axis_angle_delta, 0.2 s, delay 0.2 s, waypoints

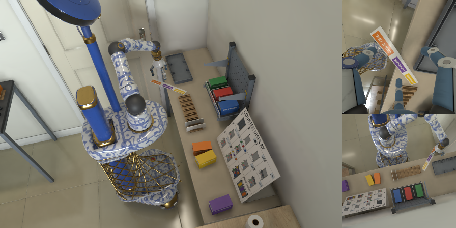R 307 444 886, 6 -2 -100, 94 -32 6, 106, tips 0 -61 147, 53 30 147, -53 30 147. Base. Camera 56 -964 2217, 12 60 -79, 95 -29 -8

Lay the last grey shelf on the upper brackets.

position: 2.9 2.1 3.5; rotation: -0.01 0.14 -0.99 2.3; gripper: 14.2; thumb: 0.0 -2.9 -0.5; index: 2.5 1.5 -0.5; middle: -2.5 1.5 -0.5
base: 0.0 0.0 0.0
